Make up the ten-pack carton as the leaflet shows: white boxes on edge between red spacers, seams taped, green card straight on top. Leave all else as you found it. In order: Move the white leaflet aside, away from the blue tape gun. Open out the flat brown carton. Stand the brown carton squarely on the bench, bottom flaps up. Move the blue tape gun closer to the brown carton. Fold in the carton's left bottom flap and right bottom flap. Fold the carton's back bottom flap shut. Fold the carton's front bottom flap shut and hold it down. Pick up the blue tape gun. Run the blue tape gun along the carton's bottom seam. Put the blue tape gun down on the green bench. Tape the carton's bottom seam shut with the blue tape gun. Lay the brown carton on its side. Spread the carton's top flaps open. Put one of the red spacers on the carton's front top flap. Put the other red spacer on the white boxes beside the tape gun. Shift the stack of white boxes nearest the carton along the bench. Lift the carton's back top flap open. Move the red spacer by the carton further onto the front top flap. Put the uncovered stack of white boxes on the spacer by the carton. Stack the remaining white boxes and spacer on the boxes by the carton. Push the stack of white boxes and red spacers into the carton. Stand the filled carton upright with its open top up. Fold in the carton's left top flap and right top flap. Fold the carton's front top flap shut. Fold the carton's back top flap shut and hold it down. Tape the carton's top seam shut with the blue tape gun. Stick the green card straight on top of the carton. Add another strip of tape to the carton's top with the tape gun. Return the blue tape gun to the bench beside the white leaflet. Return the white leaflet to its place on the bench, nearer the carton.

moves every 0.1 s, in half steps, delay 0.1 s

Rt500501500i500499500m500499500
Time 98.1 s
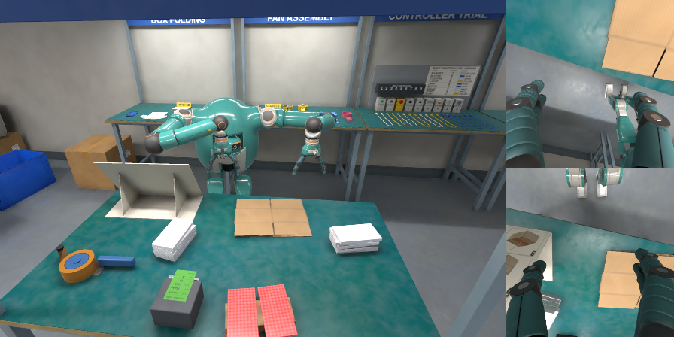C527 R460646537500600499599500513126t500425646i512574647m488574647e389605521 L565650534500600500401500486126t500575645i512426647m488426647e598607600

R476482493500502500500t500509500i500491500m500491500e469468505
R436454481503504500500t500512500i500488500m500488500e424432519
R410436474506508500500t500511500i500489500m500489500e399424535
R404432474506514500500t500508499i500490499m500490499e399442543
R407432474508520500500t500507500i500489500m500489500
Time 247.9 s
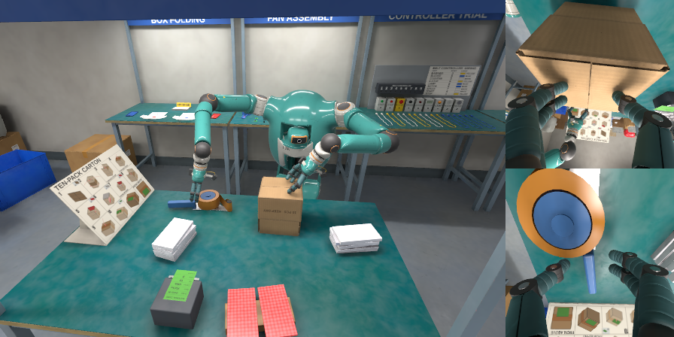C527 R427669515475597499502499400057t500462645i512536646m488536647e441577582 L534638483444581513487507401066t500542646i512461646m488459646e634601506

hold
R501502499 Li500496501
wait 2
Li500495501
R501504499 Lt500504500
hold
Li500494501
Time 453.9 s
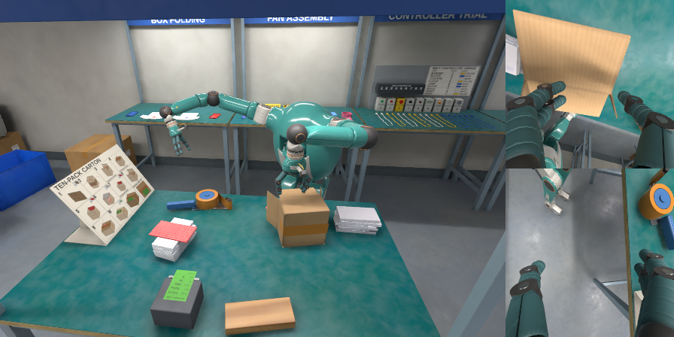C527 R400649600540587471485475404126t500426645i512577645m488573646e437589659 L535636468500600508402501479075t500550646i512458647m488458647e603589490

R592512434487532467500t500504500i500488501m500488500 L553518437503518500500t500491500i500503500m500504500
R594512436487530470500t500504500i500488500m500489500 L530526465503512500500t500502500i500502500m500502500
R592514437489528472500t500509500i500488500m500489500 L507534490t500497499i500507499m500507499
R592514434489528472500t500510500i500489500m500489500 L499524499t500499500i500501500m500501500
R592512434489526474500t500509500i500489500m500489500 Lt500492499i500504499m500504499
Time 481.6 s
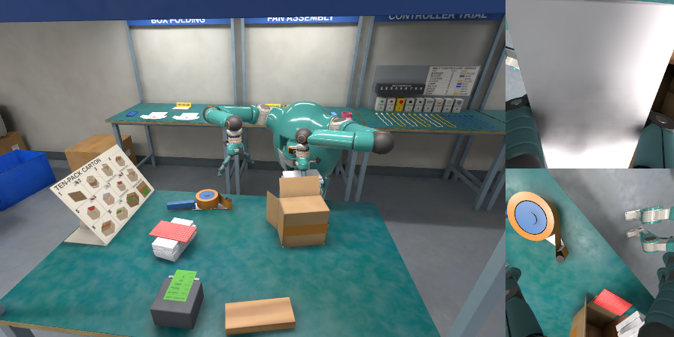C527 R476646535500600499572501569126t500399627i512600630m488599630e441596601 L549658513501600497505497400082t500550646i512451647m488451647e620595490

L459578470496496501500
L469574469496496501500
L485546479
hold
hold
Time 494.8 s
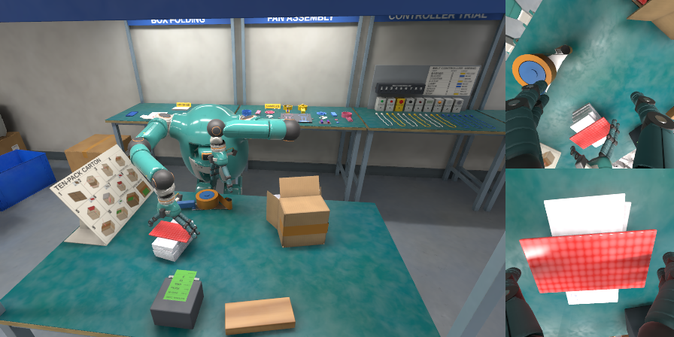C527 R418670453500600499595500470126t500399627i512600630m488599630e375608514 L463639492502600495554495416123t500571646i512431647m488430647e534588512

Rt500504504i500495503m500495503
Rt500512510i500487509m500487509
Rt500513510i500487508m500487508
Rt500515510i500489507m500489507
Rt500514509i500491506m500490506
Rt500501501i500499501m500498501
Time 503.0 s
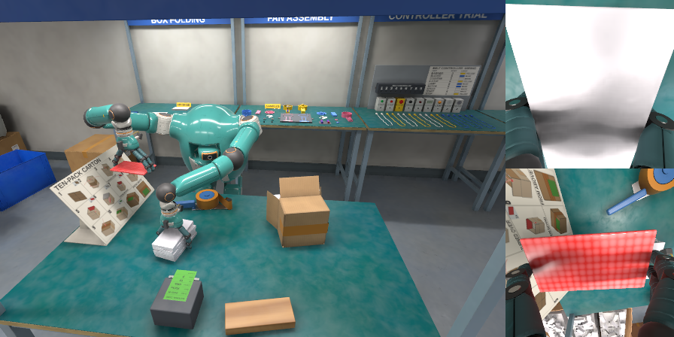C527 R372622497500600499596500470126t500411637i512587638m488587638e318583546 L418686453499600499595500470098t500560646i512438647m488452646e475616501

L501498499t500495500i500505500m500511500
Lt500495500i500506500m500512500
Lt500494500i500506500
Lt500491500i500506500m500513499
Lt500489500i500505500m500514499
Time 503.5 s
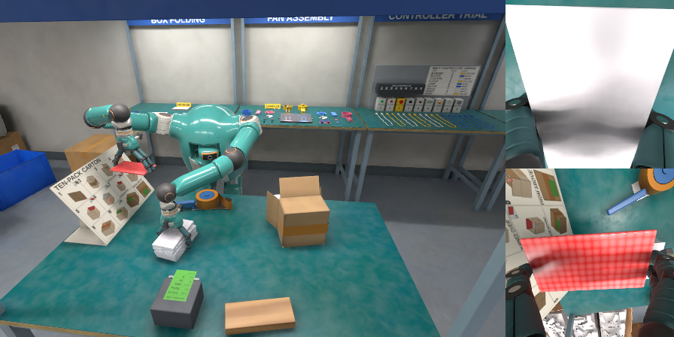C527 R372622497500600499596500470126t500411637i512587638m488587638e318583546 L418686453499600500595500470090t500557646i512444647m488456647e475616501

Lt500488500i500505500m500516498
Lt500487500i500505500m500518498
hold
Lt500486500m500520498
hold
Lt500484500i500503501m500522497
hold
Lt500483500i500504501m500523497
L500498500
hold
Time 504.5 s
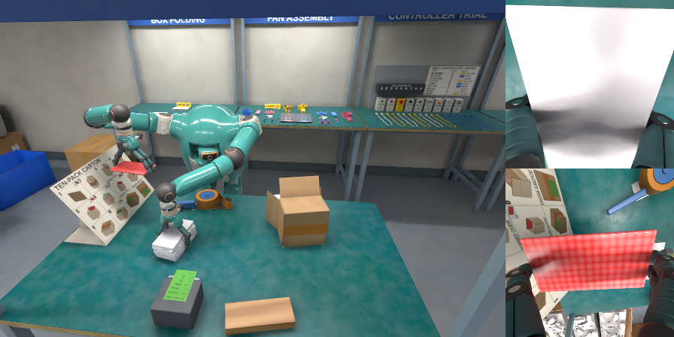C527 R372622497500600499596500470126t500411637i512587638m488587638e318583546 L418685453499600500595500470084t500554645i512451648m488456647e475615501

L500496500
hold
L500492500
L500474500
L503456503
Rm500492504 L524452519500506500500
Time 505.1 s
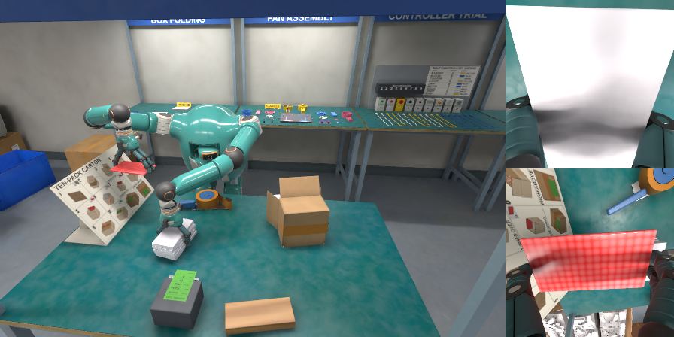C527 R372622497500600499596500470126t500411637i512587638m488587638e318583546 L418683453500600499595500470083t500554645i512452648m488456647e475614500

L549456536500514500500
L566460547499518499500
L572464550500520497500
L573464549501520499500
L573464549501520499500
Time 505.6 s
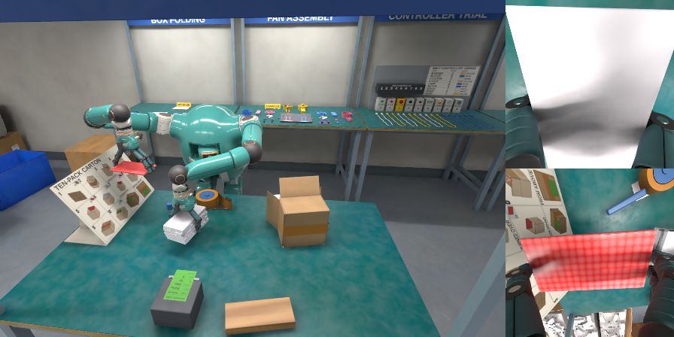C527 R372622497500600499596500471126t500411637i512587638m488587638e318583546 L431671462500600498591499458083t500554645i512452648m488456647e496606498

L575462550501520499500
L573464549500520500500
L575464550500520500500
L573462551501520499500
L572462553501520499500
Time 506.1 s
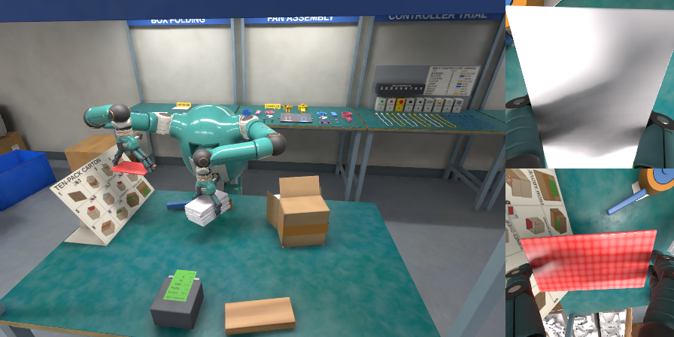C527 R372622497500600499596500470126t500411637i512587638m488587638e318583546 L451661476500600497581499442083t500554645i512452648m488456647e521600504

L570464551501520499500
L570464551501520499500
L570464551501520499500
L573464549501520499500
L576464546501520499500
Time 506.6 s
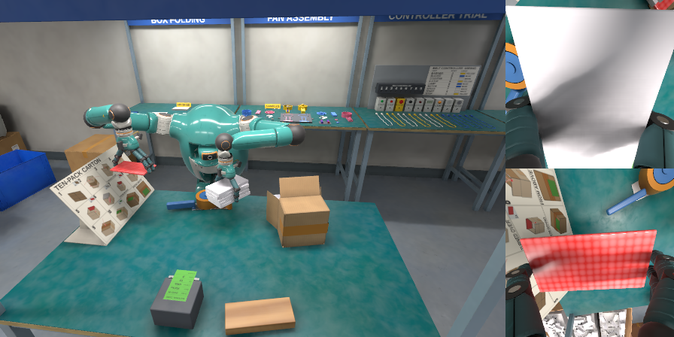C527 R372622497500600499596500470126t500411637i512587638m488587638e318583546 L470651490500600497568498427083t500554645i512452648m488456647e541594516

L578464541499520499500
L579466537499520499500
L583468533501518499500
L583472530501518499500
L586474530501518499500
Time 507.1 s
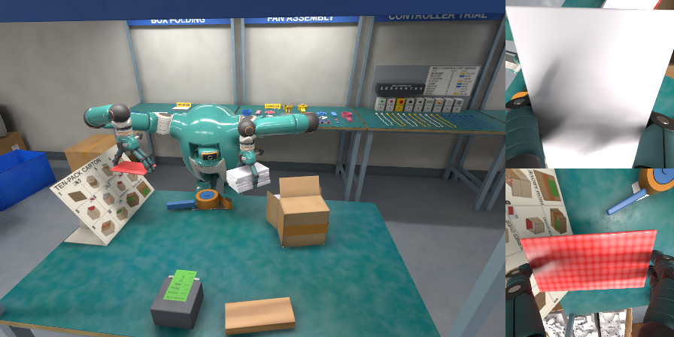C527 R372622497500600499596500470126t500411637i512587638m488587638e318583546 L493642501500600496553497415083t500554645i512452648m488456647e559588537

L588478529500518500500
L589488527499518499500
L589496525499518499500e522490599
L588512520501520499500
L585528512500522500500
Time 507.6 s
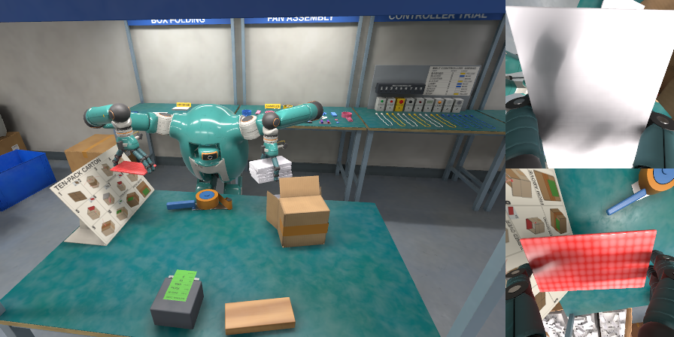C527 R372622497500600499596500470126t500411637i512587638m488587638e318583546 L517637509500600495538495408083t500554645i512452648m488456647e569583566

L574548500499520499500
L562564492499520499500
L550574482499520499500
L538574479499518499500
L521546487
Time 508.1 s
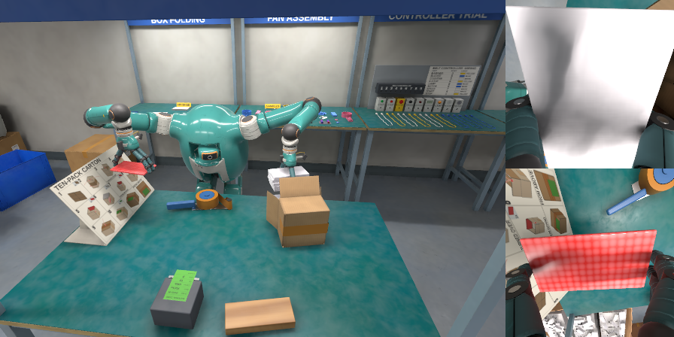C527 R372622497500600499596500470126t500411637i512587638m488587638e318583546 L537652509500600495519495402083t500554645i512452648m488456647e570582578

L507512496499502499500
hold
hold
hold
hold
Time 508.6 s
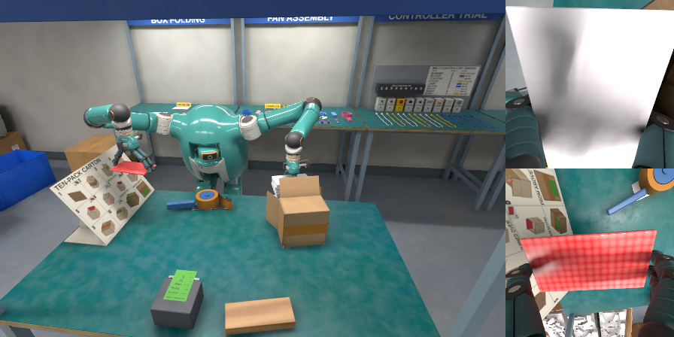C527 R372622497500600499596500470126t500411637i512587638m488587638e318583546 L540658507500600494514494401083t500554645i512452648m488456647e570582577

L504510493500502500500
L510524487500504500500
L513528485500506500500
L511524486
L507514493500502500500
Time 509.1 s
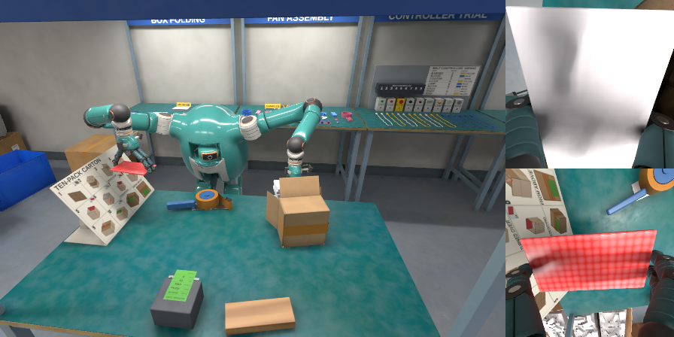C527 R372622497500600499596500470126t500411637i512587638m488587638e318583546 L542663504500600494511494401083t500554645i512452648m488456647e570582574

L501504499
hold
L500498500
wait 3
L499502501
L499508501
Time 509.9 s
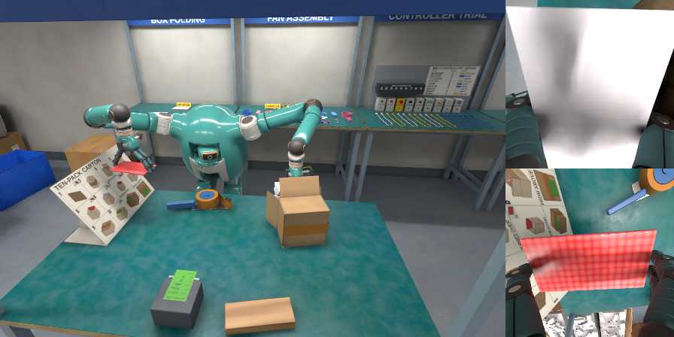C527 R372622497500600499596500470126t500411637i512587638m488587638e318583546 L543664504500600494511494401083t500554645i512452648m488456647e570583573

L500510500
L500498500
hold
Rm500491504
hold
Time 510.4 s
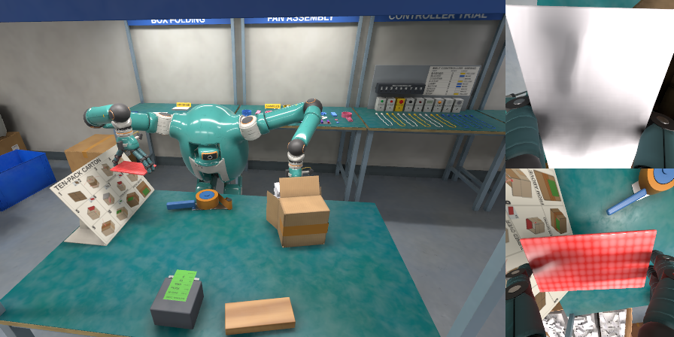C527 R372622497500600499596500470126t500411637i512587638m488587638e318583546 L542665504500600494511494401083t500554645i512452648m488456647e570583572

hold
hold
L500496500
L499492499
L490492499
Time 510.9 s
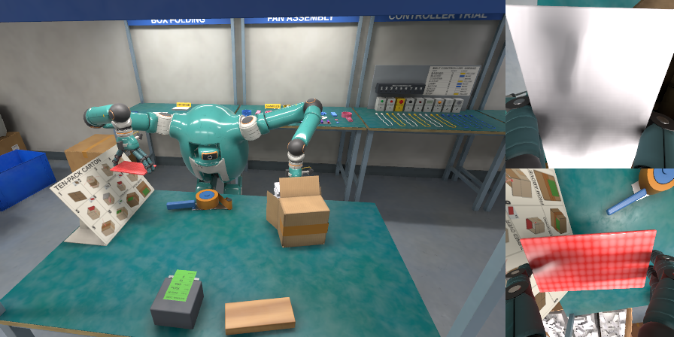C527 R372622497500600499596500470126t500411637i512587638m488587638e318583546 L542665504500600494511494401083t500554645i512452648m488456647e570583573

L484496498i500499500m500522497
L487502499
L496504499
Li500501500
L500500500
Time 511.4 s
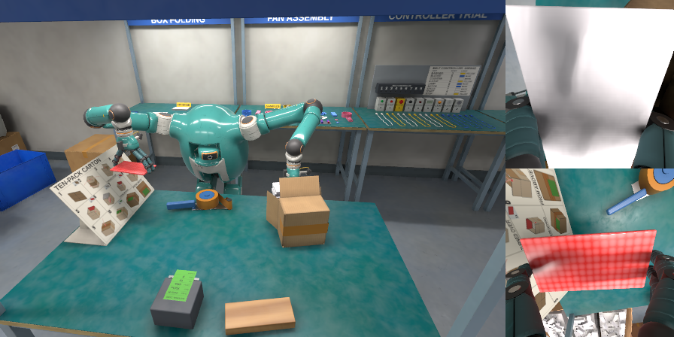C527 R372622497500600499596500470126t500411637i512587638m488587638e318583546 L540665503500600494511494401083t500554645i512451648m488456646e570583571

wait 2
L499500501t500487501m500517498
Lt500496501m500506500
Lt500501500i500499500m500499500
Lt500502500i500497500m500498500
Lt500503500i500496500m500497500
Lt500504500i500495500m500496500
Lt500509500i500486500m500484500
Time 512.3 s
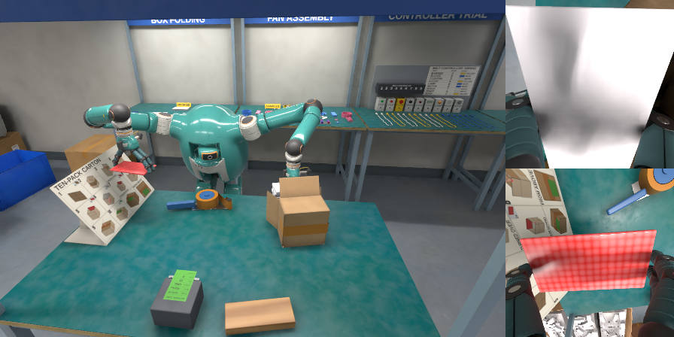C527 R372622497500600499596500470126t500411637i512587638m488587638e318583546 L540665503500600494511494401089t500557645i512449648m488453647e570583571

Lt500512500i500484500m500482500
Lt500509500i500486499m500485500
Lt500506500i500495499
hold
hold
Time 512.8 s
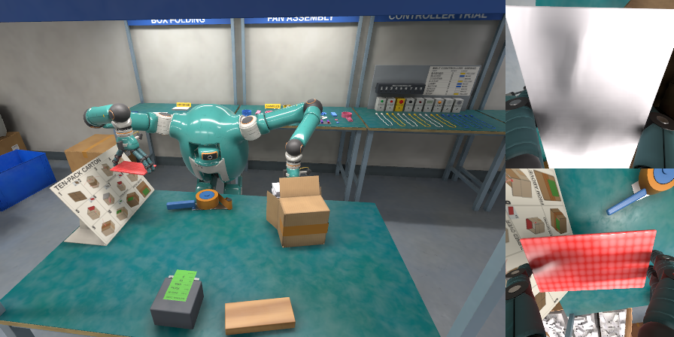C527 R372622497500600499596500470126t500411637i512587638m488587638e318583546 L540665503500600494511494401120t500570645i512432647m488434647e570583571

Lt500499500
Lt500498500
Lt500497500
L500498500
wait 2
L501496499t500503500i500498500m500498500
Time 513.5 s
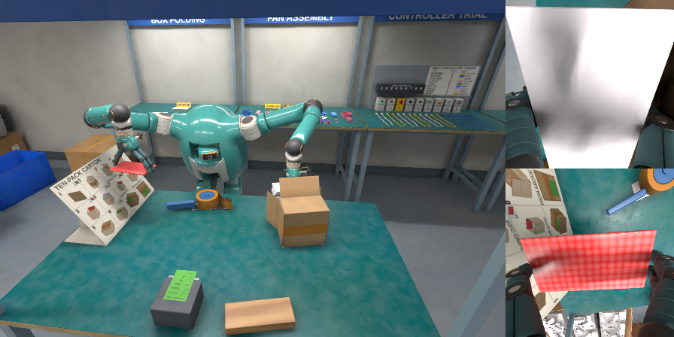C527 R372622497500600499596500470126t500411637i512587638m488587638e318583546 L540665503500600494511494401118t500568645i512433647m488433647e570583571

L501474501
L500448503
L500438503
L500438503
L499438501
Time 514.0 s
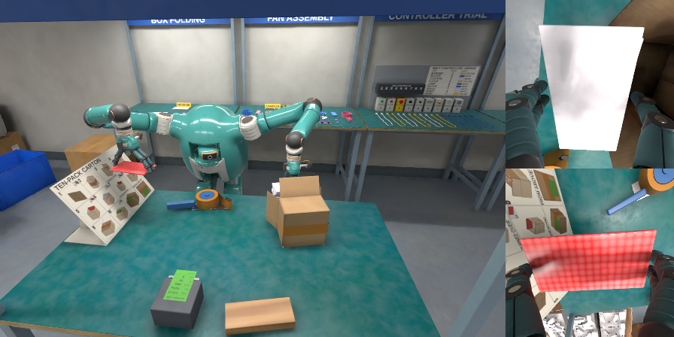C527 R372622497500600499596500470126t500411637i512587638m488587638e318583546 L540655504500600494511494401123t500571645i512431647m488431647e570582574

L500442500
L501466501
L501488501
L500500500
hold
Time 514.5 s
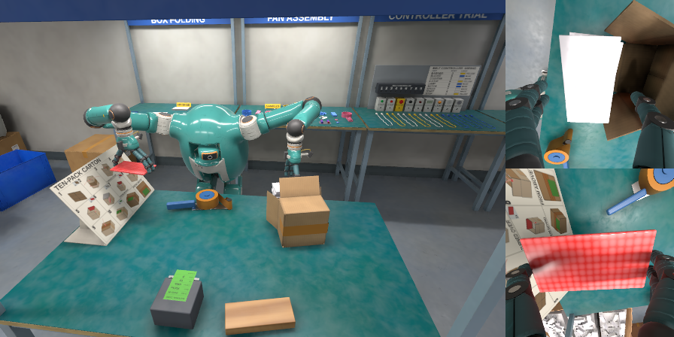C527 R372622497500600499596500470126t500411637i512587638m488587638e318583546 L540644504500600494511494401123t500571645i512431647m488431647e570581576

hold
Ri500497502m500491505
L499476513e503506511
L497432534
L498404524
L501400487
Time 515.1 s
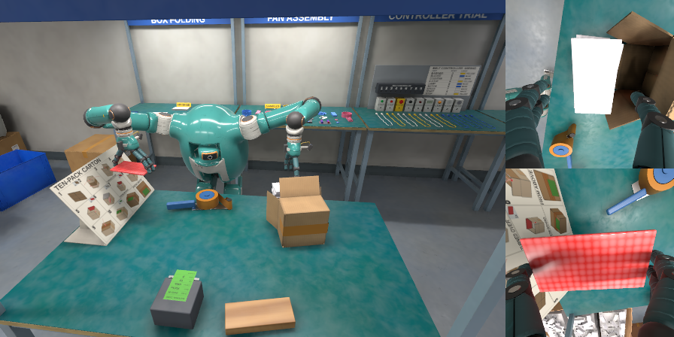C527 R372622497500600499596500471126t500411637i512588638m488587638e318583546 L540634508500600494511494401123t500571645i512431647m488431647e570582579

L502426467
L500468477
L500494494
hold
hold
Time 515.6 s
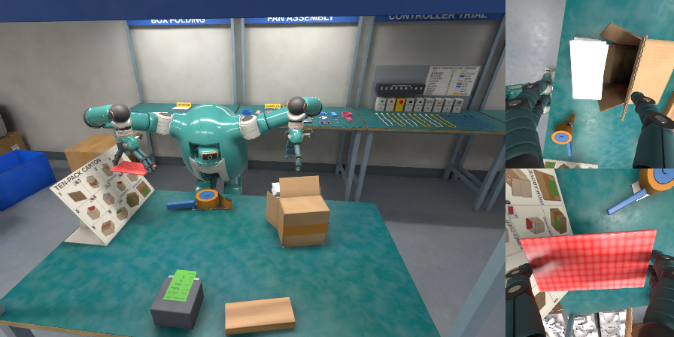C527 R372622497500600499596500470126t500411637i512588638m488587638e318583546 L540621504500600494511494401123t500571645i512431647m488431647e570581573

B500501500
B500505502
L501500499 B500510504
B500516505
B500521507
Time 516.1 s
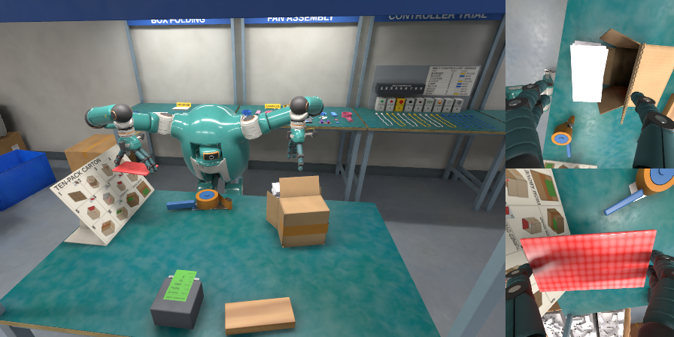C527 R375622496500600499596500471126t500411637i512588638m488587638e320583545 L543621504500600494512494401123t500571645i512431647m488431647e572581574

B499525508
B499528509
B500531510
B500533512
B499535512
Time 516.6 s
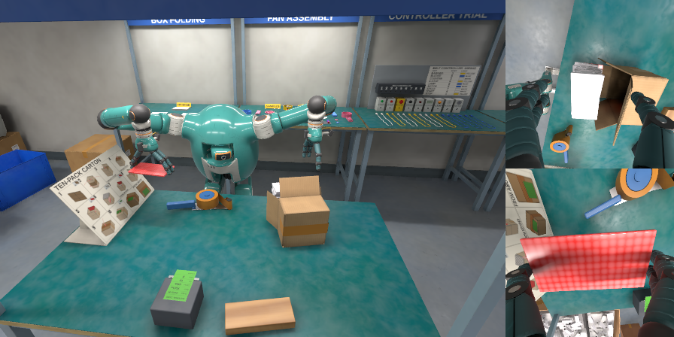C527 R394622493500600499597500475126t500411637i512588638m488587638e337583540 L562621506500600494515494401123t500571645i512431647m488431647e587581577

B499536512
B499535512
B499534512
B500533511
B500530510
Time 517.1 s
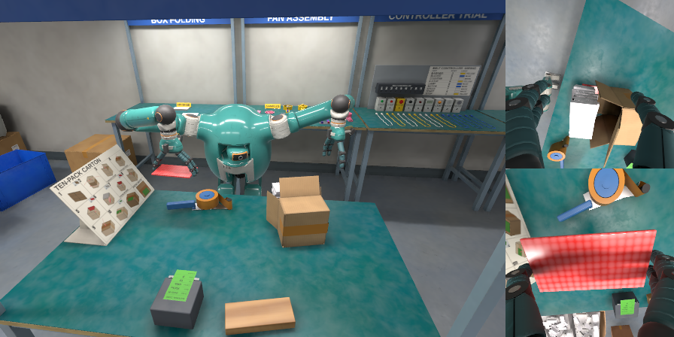C527 R419622489500600499598500479126t500411637i512588638m488587638e359583533 L586621510501600494520494402123t500571645i512431647m488431647e608581582

B499526509
B499523508
B500519506
B500514505
B500508503
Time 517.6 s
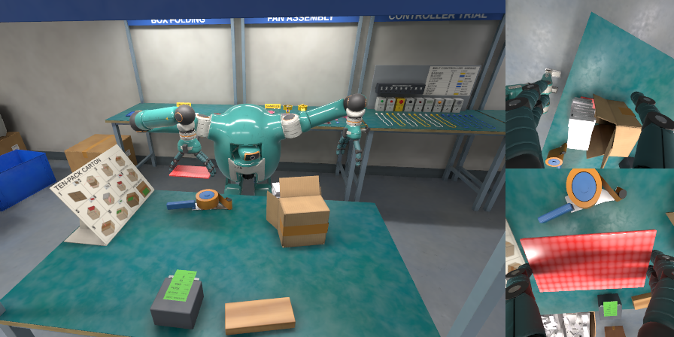C527 R437622486500600499598500482126t500411637i512588638m488587638e378583528 L603621513500600494523494403123t500571645i512431647m488431647e624581586

hold
hold
hold
hold
hold
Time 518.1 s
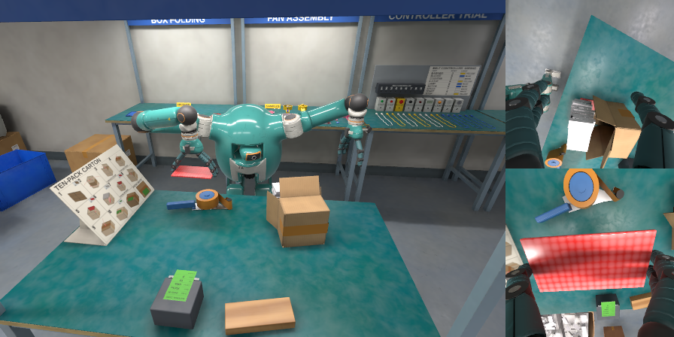C527 R437622486500600499598500482126t500411637i512588638m488587638e378583528 L603621513501600494523494403123t500571645i512431647m488431647e625581586

hold
hold
R549510507500496500500 L472508472501524501500t500495500i500503500m500504500
R600520516497492500500 L445514445504548501500t500487500i500511500m500511500
R617524516497492500500 L438520432504556501500i500511500m500511500
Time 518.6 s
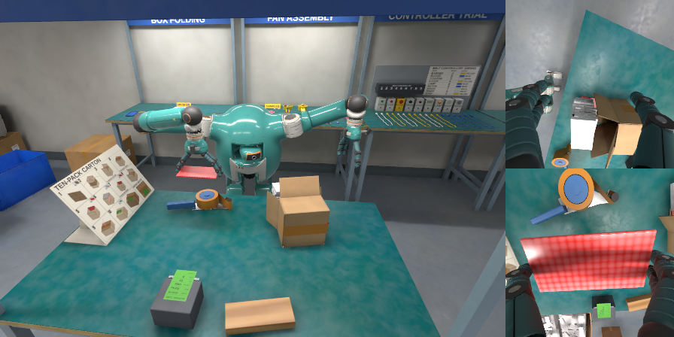C527 R448624488500600498599500485126t500411637i512588638m488587638e384584523 L597623508499600496506496400113t500565646i512435647m488435647e625582578

R619524518497492500500e580496450 L435518432504556501500t500491500i500510500m500511500
R616524521497490500500e584496454 L435516435503556500500t500495500i500510500m500511500
R616524521499490499500e588500458 L435516435501556501500t500496500i500511500m500511500
R614524519499492499500 L437516436503554503500t500495500i500511500m500511500
R616522518499492499500 L435518435504554501500t500493500i500511500m500511500
